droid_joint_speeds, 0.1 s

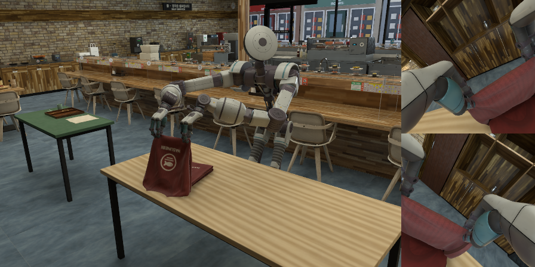R joints 105 46 -79 86 49 -50 44, 953 -237 295, 26 3 -97, 96 12 26, 0, tips 20 43 153, 30 62 155, 3 61 154. L joints 92 15 -61 84 17 -83 61, 925 -39 294, 26 3 -97, -96 -12 -26, 2, tips 24 -41 154, 30 -63 155, 7 -64 155. Torso joints 450. Base. Camera 2315 1164 909, -75 -59 -30, -61 79 -4

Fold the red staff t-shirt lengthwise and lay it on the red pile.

[-0.12, 0.13, 0.02, 0.24, -0.21, 0.00, 0.16, 1.00, 0.000, 0.000, 0.000, 0.000, 0.000, 0.000, 0.000, 0.000, 0.000, -0.13, 0.06, -0.02, 0.23, -0.12, -0.06, 0.12, 1.00, 0.000, 0.000, 0.000, 0.000, 0.000, 0.000, 0.000, 0.000, 0.000, 0.000, 0.000, 0.000, 0.00]
